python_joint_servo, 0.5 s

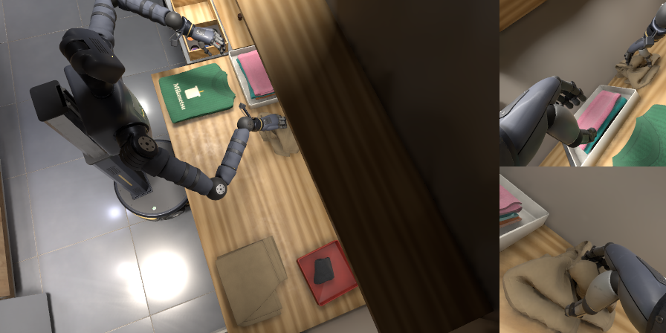R joints 45 38 -55 94 10 -59 60, 668 -210 827, 34 -3 -94, 94 -7 34, 86, tips 14 -4 124, 21 97 125, 4 97 125, -13 98 122, -28 98 106. L joints 75 70 -78 123 59 -28 28, 537 169 993, 36 -30 -88, -69 56 -47, 52, tips 15 -13 124, 21 -80 125, 4 -80 125, -12 -80 122, -27 -83 110. Torso joints 646. Base. Camera 186 -701 2136, 20 25 -95, 89 -45 7
right.servo_j([0.780, 0.664, -0.968, 1.641, 0.167, -1.030, 1.047])
right.gripper.move(0.086)
right.move_thumb(0.014, -0.004, 0.124)
right.move_index(0.021, 0.097, 0.125)
right.move_middle(0.004, 0.097, 0.125)
right.move_ring(-0.013, 0.098, 0.122)
right.move_little(-0.028, 0.098, 0.106)
left.servo_j([1.303, 1.225, -1.368, 2.141, 1.027, -0.492, 0.491])
left.gripper.move(0.052)
left.move_thumb(0.015, -0.013, 0.124)
left.move_index(0.021, -0.080, 0.125)
left.move_middle(0.004, -0.080, 0.125)
left.move_ring(-0.012, -0.080, 0.122)
left.move_little(-0.027, -0.083, 0.110)
torso.move(0.646)
base.move(0.000, 0.000, 0.000)

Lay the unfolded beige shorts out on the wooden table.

right.servo_j([0.776, 0.665, -0.968, 1.641, 0.164, -1.028, 1.048])
right.gripper.move(0.070)
right.move_thumb(0.015, 0.005, 0.124)
right.move_index(0.021, 0.090, 0.125)
right.move_middle(0.004, 0.088, 0.125)
right.move_ring(-0.013, 0.089, 0.122)
right.move_little(-0.028, 0.091, 0.108)
